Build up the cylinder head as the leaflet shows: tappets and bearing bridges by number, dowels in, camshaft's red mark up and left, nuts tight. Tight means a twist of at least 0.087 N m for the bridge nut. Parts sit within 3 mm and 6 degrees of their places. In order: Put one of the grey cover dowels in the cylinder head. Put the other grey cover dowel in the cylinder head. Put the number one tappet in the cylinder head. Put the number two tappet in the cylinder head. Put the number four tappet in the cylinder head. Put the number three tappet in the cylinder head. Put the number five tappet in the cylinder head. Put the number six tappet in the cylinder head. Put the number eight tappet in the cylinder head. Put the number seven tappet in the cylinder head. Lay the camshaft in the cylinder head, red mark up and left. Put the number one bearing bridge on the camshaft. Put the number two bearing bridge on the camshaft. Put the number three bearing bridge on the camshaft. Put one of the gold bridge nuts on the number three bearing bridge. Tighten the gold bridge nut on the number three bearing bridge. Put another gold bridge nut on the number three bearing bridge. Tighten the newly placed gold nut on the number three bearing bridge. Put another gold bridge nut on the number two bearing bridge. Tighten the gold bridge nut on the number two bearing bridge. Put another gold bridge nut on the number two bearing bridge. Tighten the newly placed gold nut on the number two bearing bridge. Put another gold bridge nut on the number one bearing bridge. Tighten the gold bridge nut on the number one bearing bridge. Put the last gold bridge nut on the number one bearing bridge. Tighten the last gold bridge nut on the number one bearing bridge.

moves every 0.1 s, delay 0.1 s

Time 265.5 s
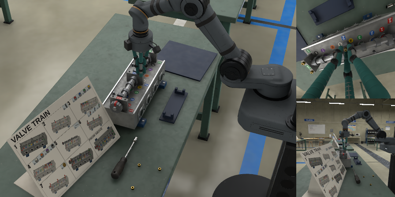C542 R491788619501600501515501401016e541693598

R500500500499444500500
R500500499500444500500
R500500500500443500500
R500500500499443499500
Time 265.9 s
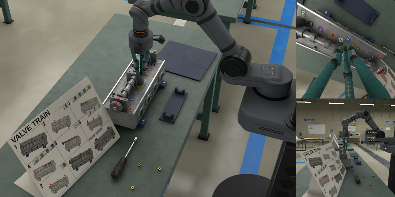C542 R491788619500600500591500458016e542692601

R500500500499444499500
R500501500500446500500
R500500500500457501500
R500500500500471500483
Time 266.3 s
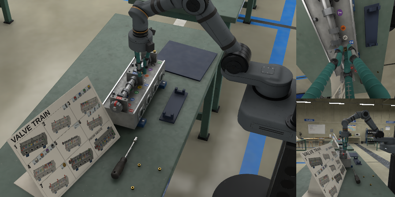C542 R491789619500600500594499534016e543691603

R500500500500485500500
R500500500500495500500
R501500500
hold
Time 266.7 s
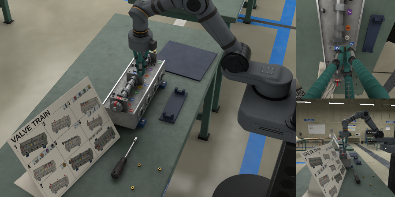C542 R491789619501600500588499547009e543691604

hold
R501500500499503500500
R501500500500515500500
R501500500500529500500e497500494
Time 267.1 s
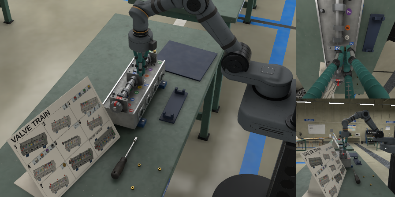C542 R491789619500600500591500542008e543692604

R501500500500542500500
R501500500500551499500
R501500500500555499500
R501500500500556500500
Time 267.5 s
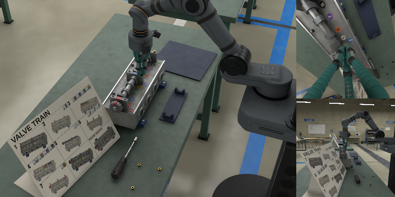C542 R491789619501600500594499465008e542692601

R501500500500556500500
R501500500500556500500
R501499500500556500500
R501499500500556500500
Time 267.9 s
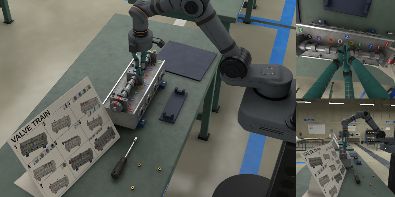C542 R491789619500600500535500406008e542692599

R501499500500556500500
R501499500500556500500
R501499500500556500500
R501500500500556500500
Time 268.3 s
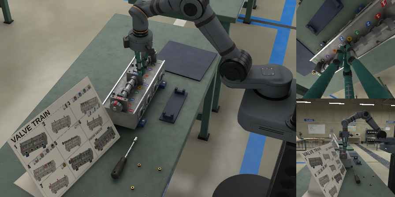C542 R491789619500600500451500413008e541693597

R501500500501556500500
R501500500501557500500
R501499500500557500500
R501499500500556500500e498506493
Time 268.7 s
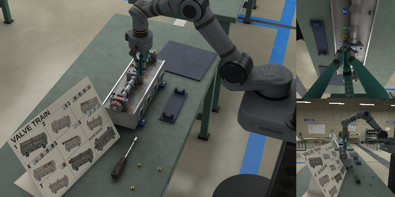C542 R491789619500600500402500480008e541694595

R501499500500556500500
R501499500501556500500
R501499500500556500500
R501499500500556500500
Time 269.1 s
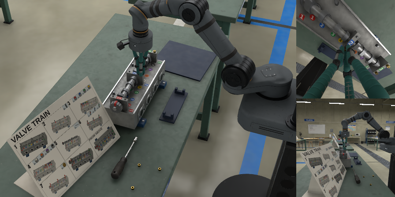C542 R491789619500600500421500561008e540697593

R501499500500556499500
R501499500501555499500
R501499500501544500500
R501499500500531500500
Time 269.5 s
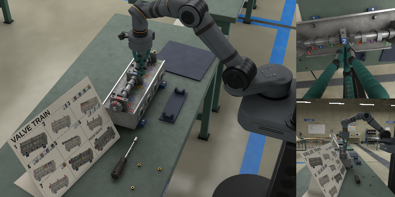C542 R491789619500600500486500599009e540698591

R501499500500517500500
hold
R501499500500502500500
hold
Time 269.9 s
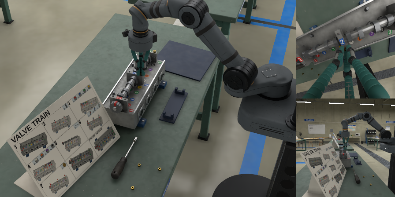C542 R491789619500600500500500600009e540699591

R501499500500501500510
hold
hold
R500500500
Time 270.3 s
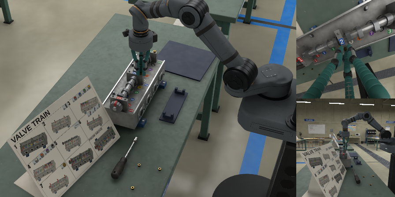C542 R491789619500600500501500600018e540699591

R500498498500498500500
R500488490500492500500
R499477480500484500500
R499475467500476500500
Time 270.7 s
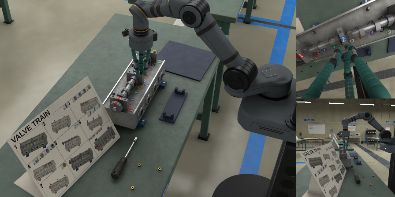C542 R491784615500600500489500599020e542696588

R500482459500469499500
R499492455500466499500
R499500456500465500500
R500508456499466500500
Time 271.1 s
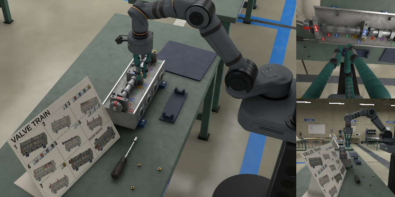C542 R492779596500600501442500581020e546691577

R500514455499466499500
R499519456500466499500
R499522455500466500500
R500524455499466500500
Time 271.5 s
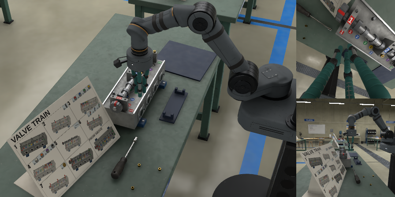C542 R492786579501600501412501547020e545691569

R500525455499466500500
R499526456500466501500
R499526456500466501500
R500526455499466500500
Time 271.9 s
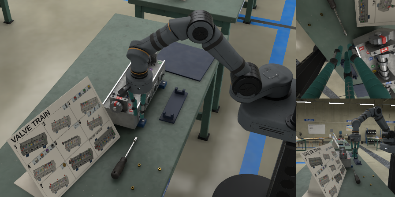C542 R492799556501600501401501488020e542694556

R499526456499466500500
R499527456499466500500
R499526456499466501500e493518472
R499525456499467501500e494518472
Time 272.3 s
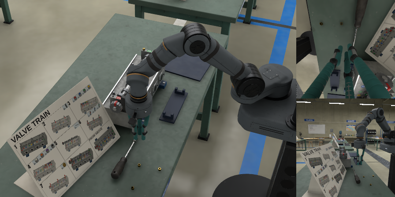C542 R492809539501600501416502445020e538699548

R500525458500469501500
R500524470500476500500
R499520481499484500500
R499511491
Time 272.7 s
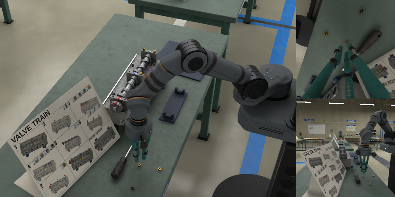C542 R493821523501600501448502414020e534709535

R500503498499499501500
hold
hold
R500499500500500500500
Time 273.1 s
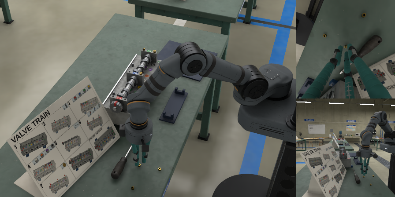C542 R493822522500600500449500414020e534709535

hold
R500504500
R500512501
R499515501
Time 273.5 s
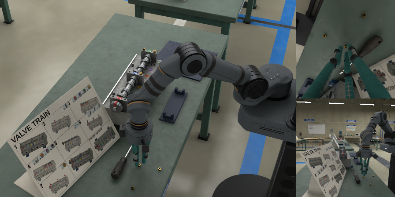C542 R493824522501600500449501414020e534710535

R499513500
R500508500
hold
R500501500
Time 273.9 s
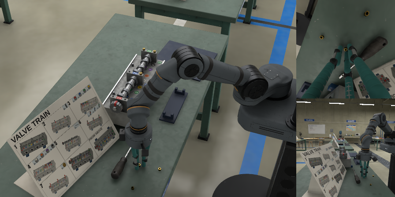C542 R493828522501600500449501414020e532713535

hold
R500500500500500500480
hold
hold
hold
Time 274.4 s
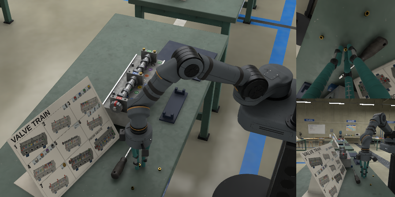C542 R493828522501600500449501414011e532713535

hold
hold
hold
hold
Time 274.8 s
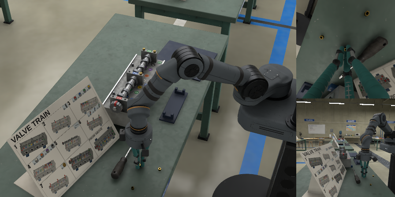C542 R493828522501600500449501414009e532713535

hold
hold
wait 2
R499486507500495500500
R498471515500489500500
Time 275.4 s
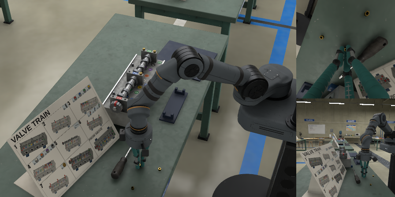C542 R493828522501600500449501414008e532713535

R497466526500481500500
R497467535500475499500
R496468538500472498500
R495468538500472499500
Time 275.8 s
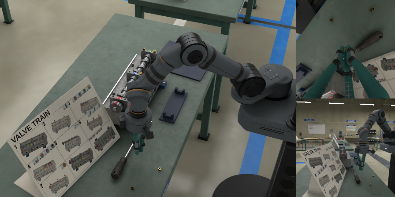C542 R491812535500600500480500402008e536701547

R496468538500472499500
R496468539500472499500
R495469539500471499500
R495470540500471500500
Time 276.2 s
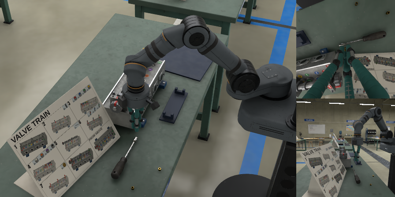C542 R489800550500600500518500402008e538695556

R495473541500470500500
R495477543501468499500
R494481544501467499500
R494485544500468500500
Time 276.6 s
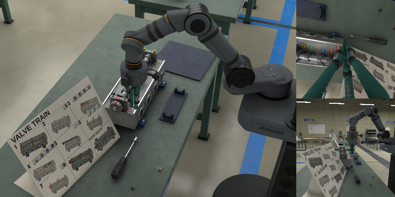C542 R486786570500600500565500424008e540691572

R495489544500468500500
R495492544500467500500
R494496544500467500500
R494500544500468500500
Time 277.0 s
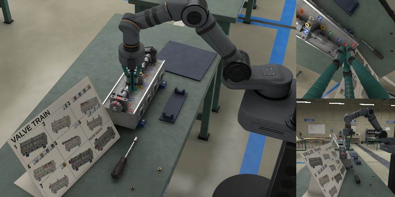C542 R483782590501600500594499465008e539692586

R495502544500468500500
R495503544500467500500
R494503544500467501500
R494504542500468501500
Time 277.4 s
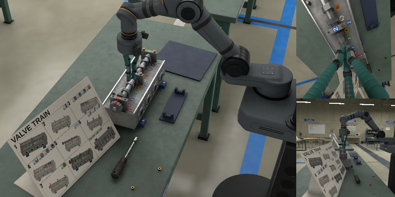C542 R481782607501600500600499508008e536695595

R496505536500474501500
R497507526500480500500
R498505514501489500500
hold
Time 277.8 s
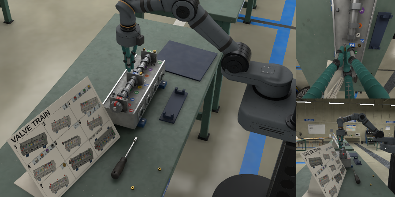C542 R478785623501600499588499548008e533701607

hold
hold
hold
R500504500
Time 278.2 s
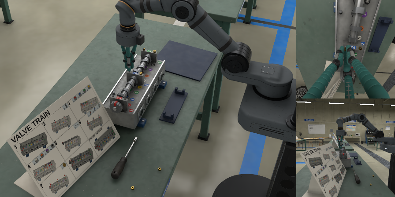C542 R478785623501600500587499549008e533701607

R500507500500502500500
R500507500
R500505500500503501500
R500503500500514501500
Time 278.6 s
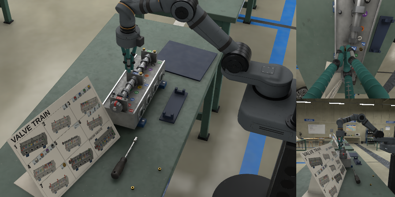C542 R478787624501600500588499547008e533702607

R500502500500529500500
R500502500499543499500
R500502500499553499500e496504493
R500502500500557500500
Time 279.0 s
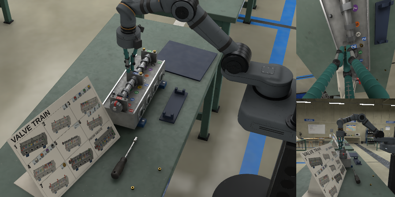C542 R478788624500600500600500508008e533701606

R500502500501558500500
R500502500500558500500
R500502500499558500500
R500502500499558500500
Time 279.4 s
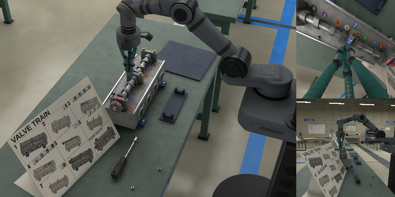C542 R478788624500600500562500421008e532702603

R500501500500558499500
R500501500500558499500
R500501500500558500500
R500501500500558501500
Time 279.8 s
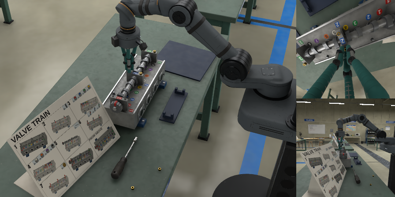C542 R478788624501600500478500402008e531704601

R500501500500557500500
R500501500500557500500
R500501500500558500500e499508494
R500501500500558500500
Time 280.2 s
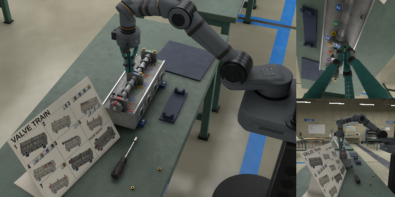C542 R478788624501600500411500455008e531706599

R500501500500557500500
R500501500500557500500
R500501500500558500500
R500501500500558500500
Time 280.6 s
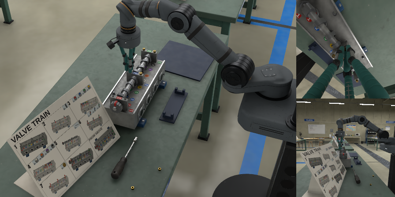C542 R478788624500600499409500541008e531709598

R500501500500558500500
R500501500500557499500e498511497
R500501500500555499500
R500501500500544500500
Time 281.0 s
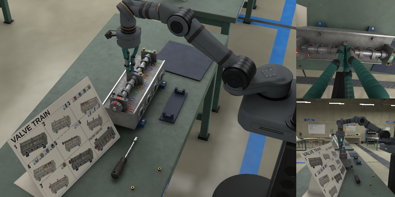C542 R478788624500600499463501593008e530712597

R500501500500530500500
R500501500500516500500
hold
hold
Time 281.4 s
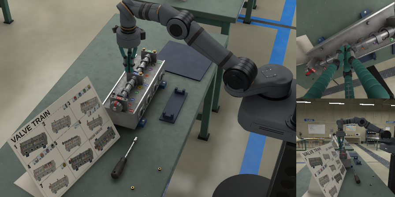C542 R478788624500600499511501599008e530714596

R500501500500500499510
R500501500500500499508
hold
hold
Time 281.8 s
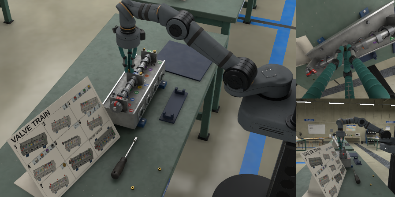C542 R478788624501600499512500599016e530714596

R500499500500497501500
R500500500500485501500
R500500500500471500500
R500500500500458500500
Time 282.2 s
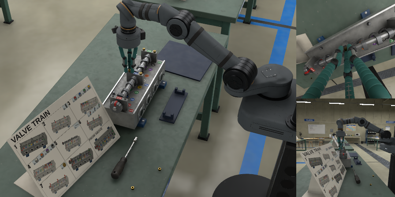C542 R478788623500600499496501600016e530713596

R500500500500448500500
R500499500500444500500
R500500500500443500500
R500500500500443500500e500495502
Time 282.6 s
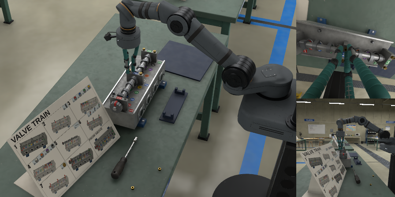C542 R478788623501600500434501575016e530710597

R500500500500444500500
R500500500500444500500
R500500500499443500500
R500500500499444500500
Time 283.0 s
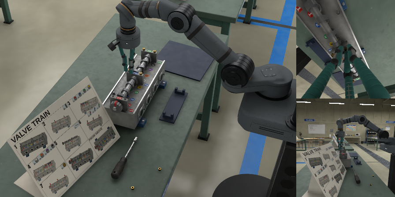C542 R478788623501600500400501498016e531707598

R500500501499444500500
R500499500500443500500
R500499500500443500500
R500500499499444500500
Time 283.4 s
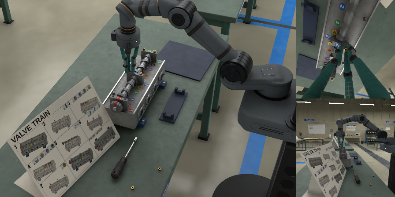C542 R478788624501600500446501416016e531704601

R500500500499444500500
R500500501500444500500e501498502
R500500500500443500500
R500500499500443500500
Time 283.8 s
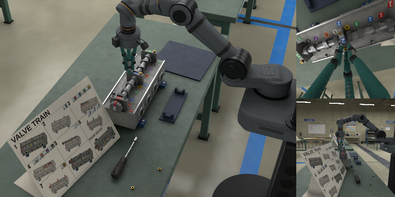C542 R478788624500600500529500404016e532703602

R500500501500444500500
R500500501499444500500
R500500499499443500500
R500500499500444500500
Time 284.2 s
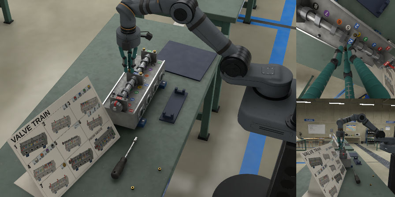C542 R478788624500600500592500461016e533702605

R500500500500446500500
R500500500500457500500
R500500500500471500483
R500500500500485500500
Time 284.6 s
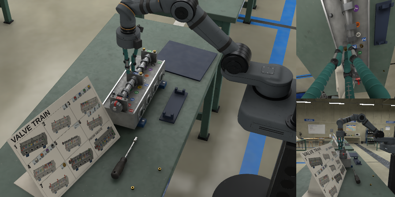C542 R478788624501600500595500532016e533701607

R500500500500495500500
R500500500
hold
hold
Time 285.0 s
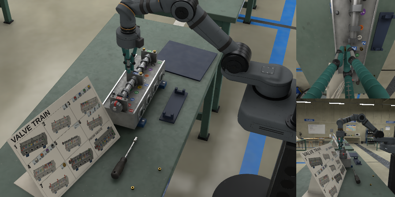C542 R478788624501600500592500540009e533701607

hold
hold
R500500500500503500500
R500500500500515500500
